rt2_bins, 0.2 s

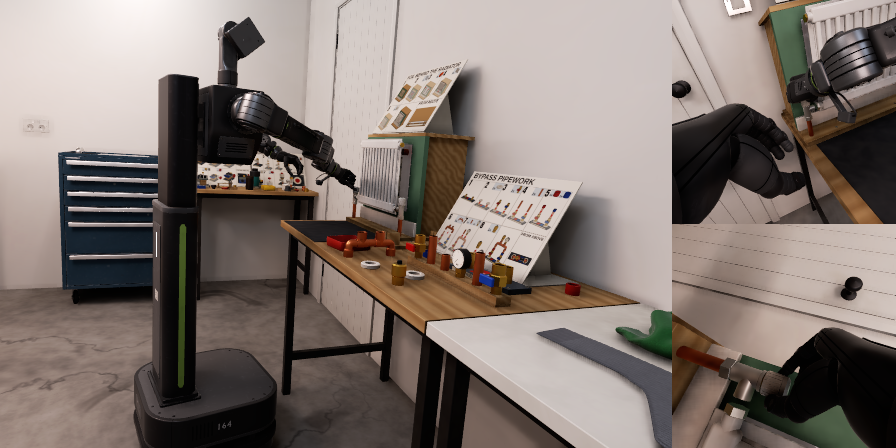R 673 123 926, 62 -55 -57, 66 75 0, 10, tips 13 23 104, 13 55 105, 5 36 60, -8 34 53, -18 33 48. L 461 288 978, 10 -53 -84, -95 20 -24, 24, tips 13 -21 105, 18 -57 105, 3 -57 105, -11 -57 102, -23 -59 91. Base. Camera -428 -1483 1078, 53 83 -16, 85 -52 7

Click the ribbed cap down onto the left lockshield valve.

0 128 128 131 128 128 128 255 128 129 128 128 128 128 128 128 126 128 128 127 128 128 127 128 128 128 128 128 128 178 128 128 128 128 128 128 128 128 128 128 128 128 128 128 128 128 128 128
